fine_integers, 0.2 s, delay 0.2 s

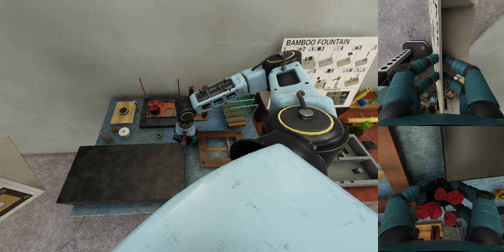R 354 -240 51, 1 0 -100, 71 71 1, 29, tips 19 -23 130, 19 23 130, -19 24 130, -19 -23 131. L 442 420 514, 0 0 -100, 100 0 0, 0, tips 19 4 130, 19 -10 130, -19 -9 130, -19 5 130. Base. Head -41 57. Camera 107 -45 642, 41 -36 -84, -65 -76 0
35404,-23985,5059,11996,28919,43,2915,1881,-2266,13023,1857,2269,13041,-1857,2387,13047,-1857,-2343,13053,44219,42007,51373,22249,22179,22,0,1857,413,12973,1857,-1022,12951,-1857,-874,12995,-1857,523,12976,0,0,0,-7105,9913

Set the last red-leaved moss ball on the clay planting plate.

43924,-21579,11961,19685,24452,21,1444,1859,-1828,12916,1857,1474,12839,-1857,1412,12764,-1857,-1342,12766,44200,42021,51456,22242,22174,28,0,1857,-239,12666,1857,442,12181,-1857,1056,11898,-1857,-901,12217,-3,2,-4,-7087,9908
